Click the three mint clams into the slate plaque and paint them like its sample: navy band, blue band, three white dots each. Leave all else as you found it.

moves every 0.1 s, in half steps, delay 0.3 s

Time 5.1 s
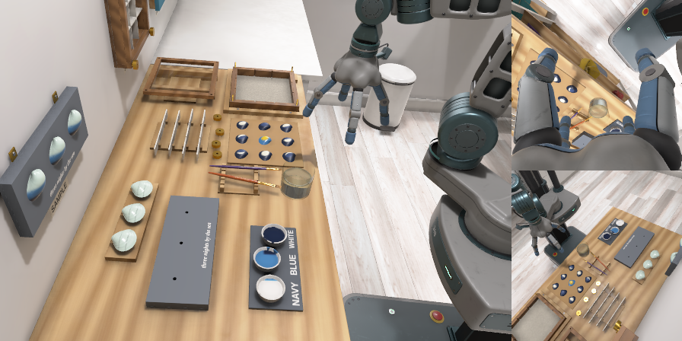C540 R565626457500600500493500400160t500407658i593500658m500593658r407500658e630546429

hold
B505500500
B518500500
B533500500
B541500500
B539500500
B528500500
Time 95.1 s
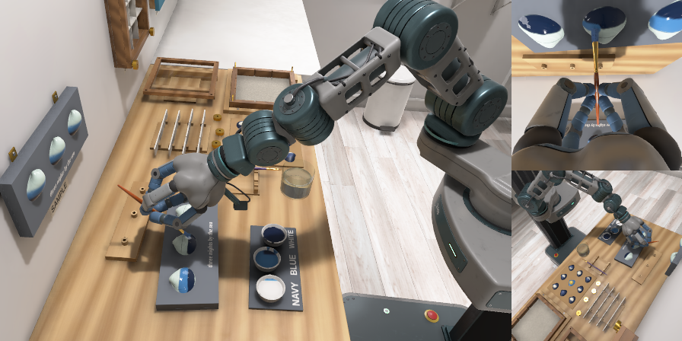C540 R464640384426567499452446430012t500485656i515500657m500517656r486500657e567555406

R499514473i488496494m502492496r509496496
R497516480i488496494m502492496r509496496
R492508492i488496494m502492496r509496495
R491498504i488496494m502492496r509496495
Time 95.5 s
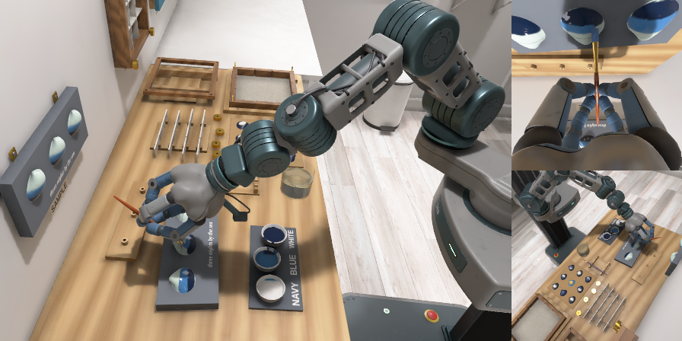C540 R464640377426567499452446430012t500485656i515500657m500517656r486500657e566556401

R494488516i488496494m502492496r509496495
R498484523i488496494m502492496r509496496
R499486529i488496494m502492496r509496496
R500492531i488496494m502492496r509496496
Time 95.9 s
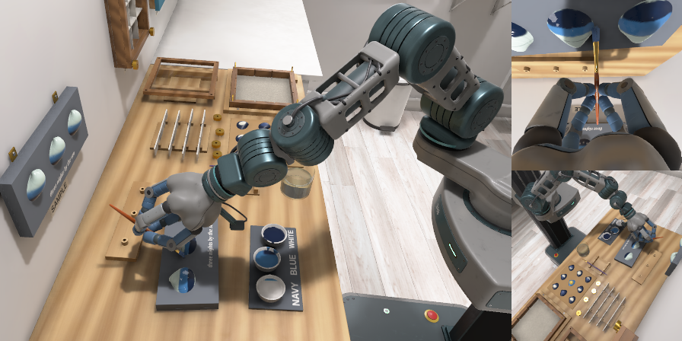C540 R463642375426567499452446430012t500485656i515500657m500517656r486500657e564557399

R500496531i488496494m502492496r509496495
R499500529i488496494m502492496r509496495e505502519
R499506529i488496494m502492496r509496495e503504518
R499512527i488496494m502492496r509496496e500506516
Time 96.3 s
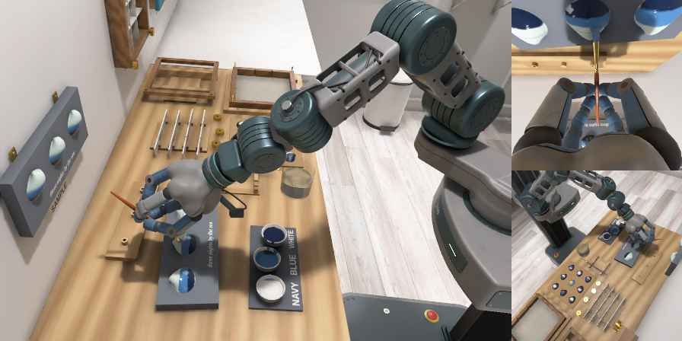C540 R463639380426567499452446431012t500485656i515500657m500516656r486500657e566555403

R498516525i488496494m502492496r509496496
R503508520t501506498i488496494m502492496r509496496
R511482510i488496494m502492496r509496495
R528460497500498500500i488496494m502492496r509496495
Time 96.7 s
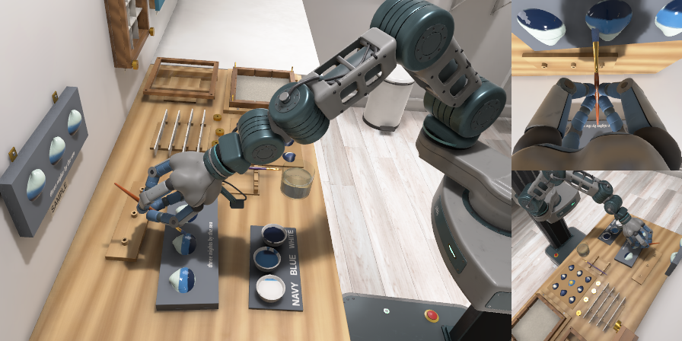C540 R462640387426567499452446430012t500485656i515500657m500516656r486500657e566556407

R561468482i488496494m502492496r509496495
R587486469500496500500i488496494m502492496r509496496
R596496465500496500500i488496494m502492496r509496496
R598500464500496500500i488496494m503492496r509496496
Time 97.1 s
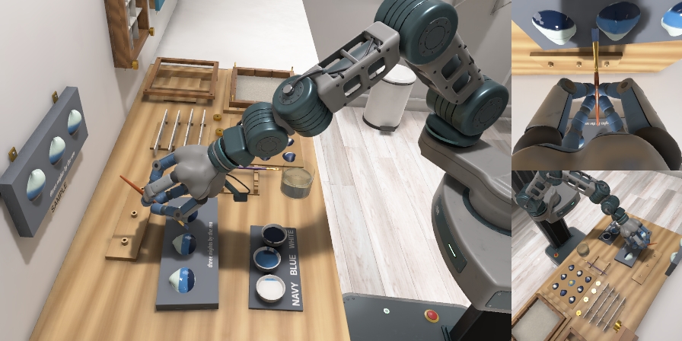C540 R465637389426567499453446430012t500485657i515500657m500516656r486500657e569553409

R598504464500496500500i488496494m503492496r509496495
R596506465502496499500i488496494m503492496r509496495e560482491
R590512466501496498500i488496494m503492496r509496495
R578524474499496498500i488496494m503492496r509496496
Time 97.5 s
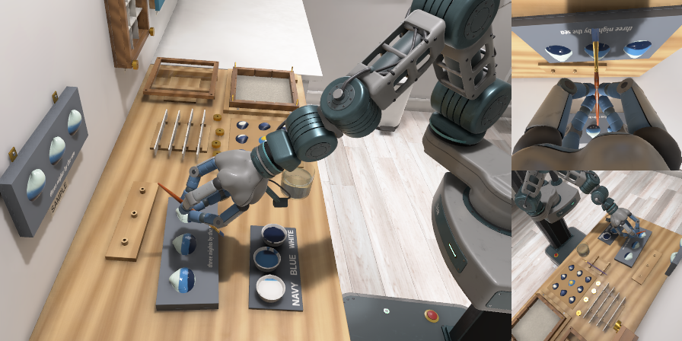C540 R485636382426567496455446429012t500485657i515500657m500516656r486500657e582546408

R544540485i488496494m503492496r509496496
R515544494i488496494m503492496r509496496
R501526498i488496494m503492496r509496495
Ri488496494m503492496r509496495
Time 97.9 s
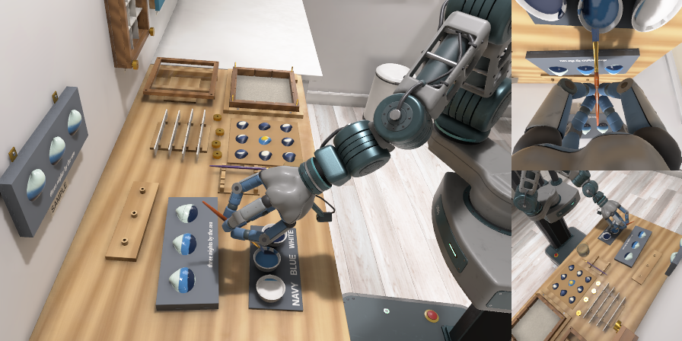C540 R504638375426567494457446427012t500485657i515500657m500516656r486500657e592543406

Ri488496494m503492496r509496495
Ri488496494m503492496r509496496
Rt501506497i488496494m503492496r509496496
R500500500i488496494m503492496r509496496
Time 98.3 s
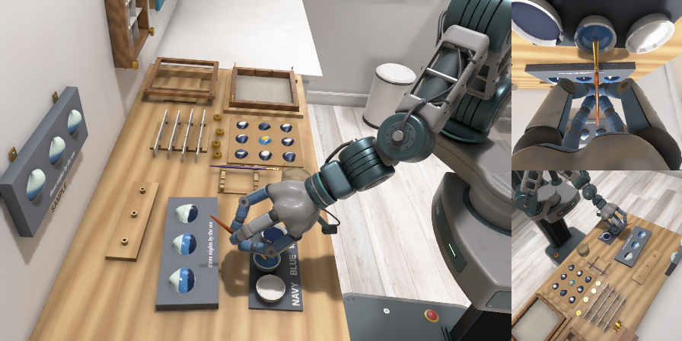C540 R506644375426567494457446427012t500485657i515500657m500516656r486500657e591545403

R500496500i488496494m503492496r509496495
R500478500t501506497i488496494m503492496r509496495
R495458505500502500500i488496494m503492496r509496495
R475458523500506500500t501506497i488496494m503492496r509496496
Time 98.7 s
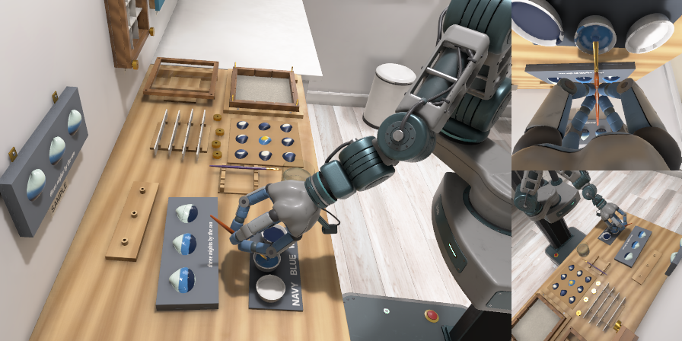C540 R506644375426567494457446427012t500485657i515500657m500516656r486500657e591545403

R453470543500508500500t501506497i488496494m503492496r509496496
R436484558500510500500t501506497i488496494m503492496r509496496
R432494565500512500500t501506497i488496495m503492496r509496496
R430500566500514500500t501506497i488496494m503492496r509496495
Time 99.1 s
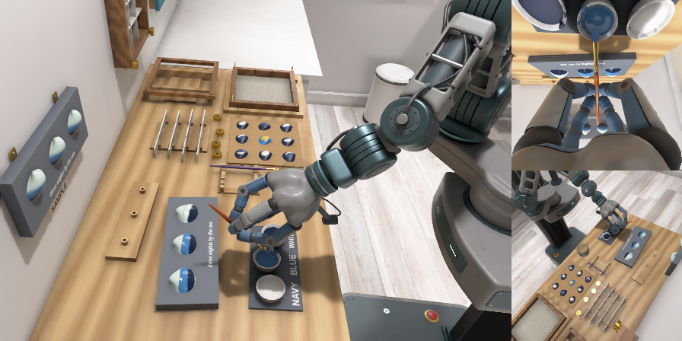C540 R504637377426567495456446428012t500485657i515500657m500516656r486500657e592542406

R432500565500514500500t501506497i488496494m503492496r509496495
R433500567501512502500t501506497i488496494m503492496r509496496
R432500565501512502500t501506497i488496494m503492496r509496496e462524520
R430502564t501506497i488496494m503492496r509496496e460528523
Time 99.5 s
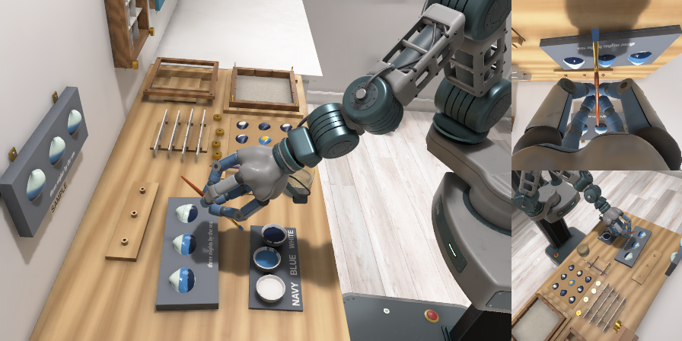C540 R490636390426567502450446432012t500485657i515500657m500516656r486500657e586544410

R432504563500506500500i488496494m503492496r509496496e461524525
R443504552t501506497i488496494m503492496r509496495e466524521
R458504536t501506497i488496494m503492496r509496495e475518517
R478502520t501506497i488496494m503492496r509496495
